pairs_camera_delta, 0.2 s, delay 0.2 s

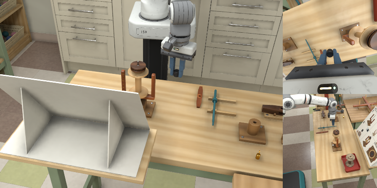R 125 -77 1144, 0 80 60, -90 -26 34, 20. Camera 830, 0 -79 -61

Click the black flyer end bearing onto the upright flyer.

position x=-68 y=-57 z=-30 rotation rx=+0.5 ry=-6.8 rz=-5.2 grip=-20
